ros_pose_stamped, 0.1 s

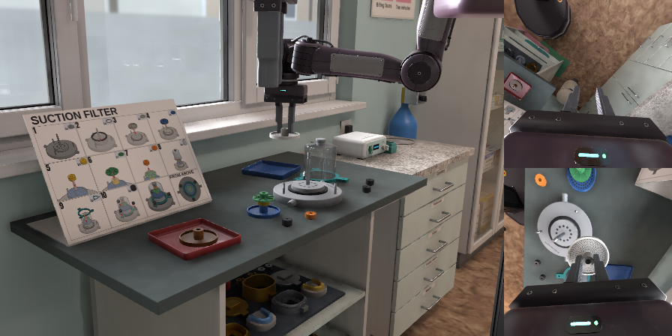R 447 -374 187, 0 0 -100, 98 -20 0, 21. L 400 495 398, 0 0 -100, 0 100 0, 30. Base. Camera 344 1041 438, 13 -96 -25, -99 -14 1
right_pose: {position: {x: 0.4471, y: -0.3736, z: 0.1870}, orientation: {x: -0.774, y: -0.633, z: -0.001, w: 0.002}}
right_gripper: {position: 0.0206}
left_pose: {position: {x: 0.4004, y: 0.4951, z: 0.3980}, orientation: {x: -0.001, y: -1.000, z: 0.000, w: 0.001}}
left_gripper: {position: 0.0303}
base: {forward: 0.0000, left: 0.0000, turn_left: 0.000}

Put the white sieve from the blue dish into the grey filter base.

right_pose: {position: {x: 0.4470, y: -0.3723, z: 0.1878}, orientation: {x: -0.775, y: -0.633, z: -0.001, w: 0.002}}
right_gripper: {position: 0.0117}
left_pose: {position: {x: 0.4003, y: 0.4968, z: 0.3974}, orientation: {x: -0.001, y: -1.000, z: 0.000, w: 0.001}}
base: {forward: 0.0072, left: 0.0469, turn_left: -0.075}
